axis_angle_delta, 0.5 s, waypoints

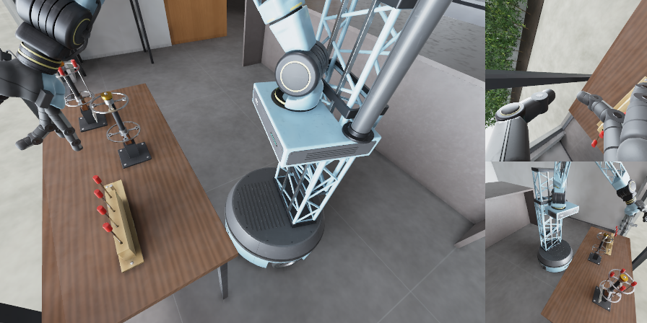R 792 175 1085, 63 33 -71, -48 -55 -68, 40, tips 0 -32 175, 30 122 159, 0 31 178, -30 124 157. Base. Camera 396 605 1422, -18 -64 -75, -98 21 5

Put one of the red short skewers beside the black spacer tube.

position: -4.7 2.7 -4.5; rotation: -0.49 -0.02 0.87 32.8; gripper: 4.0; thumb: 0.0 0.0 0.0; index: 0.0 0.3 -0.3; middle: 0.0 0.0 0.0; ring: 0.0 -0.1 0.1
base: 0.0 0.0 0.0
